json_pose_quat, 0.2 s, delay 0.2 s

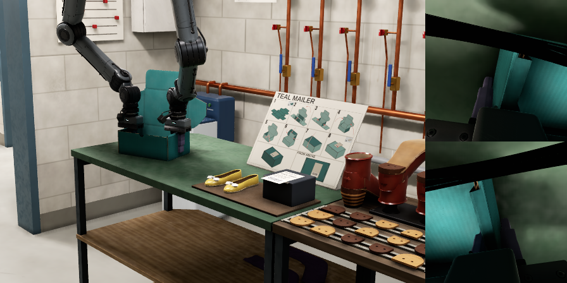R 236 -51 833, 0 0 -100, 27 -96 0, 17. L 176 169 821, 0 0 -100, 27 -96 0, 13. Base. Camera -1323 -1802 1405, 69 69 -23, 71 -71 1
{"right": {"position": [0.236, -0.051, 0.833], "rotation": [0.002, -0.991, -0.135, -0.003], "gripper": 0.017}, "left": {"position": [0.176, 0.169, 0.821], "rotation": [0.000, 0.991, 0.134, 0.000], "gripper": 0.013}, "base": [0.000, 0.000, 0.000]}

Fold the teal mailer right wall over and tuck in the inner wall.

{"right": {"position": [0.235, -0.055, 0.832], "rotation": [-0.002, -0.991, -0.135, -0.001], "gripper": 0.008}, "left": {"position": [0.175, 0.170, 0.814], "rotation": [-0.001, 0.991, 0.135, 0.000], "gripper": 0.009}}
